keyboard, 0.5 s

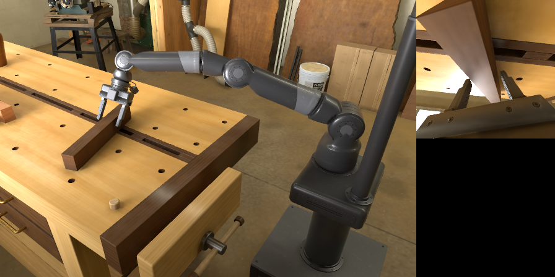R -364 600 1044, -32 85 -42, 93 22 -29, 66. Camera 1585, 0 55 84, 100 0 0

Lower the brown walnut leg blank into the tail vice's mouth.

> d1 x42
